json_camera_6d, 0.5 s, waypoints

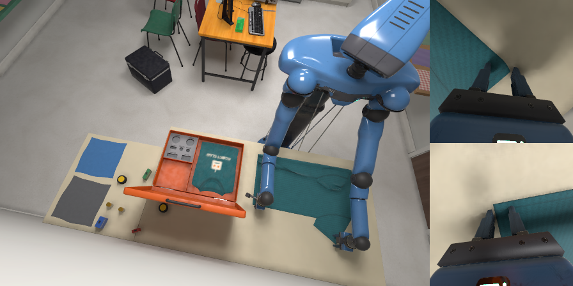R 270 388 1343, -5 38 93, 18 -91 38, 33. L 738 598 1271, -4 39 92, -18 90 -39, 46. Base. Camera 1377, 5 -43 -90
{"right": {"position": [0.270, 0.388, 1.343], "rotation": [-0.982, -0.187, 0.024, 0.182, -0.907, 0.379], "gripper": 0.033}, "left": {"position": [0.738, 0.598, 1.271], "rotation": [0.982, 0.184, -0.034, -0.183, 0.901, -0.393], "gripper": 0.046}, "base": [0.000, 0.000, 0.000]}

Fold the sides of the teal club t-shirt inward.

{"right": {"position": [0.270, 0.387, 1.348], "rotation": [-0.982, -0.185, 0.030, 0.182, -0.911, 0.369], "gripper": 0.023}, "left": {"position": [0.739, 0.596, 1.277], "rotation": [0.982, 0.185, -0.033, -0.183, 0.904, -0.387], "gripper": 0.028}, "base": [0.000, 0.000, 0.000]}
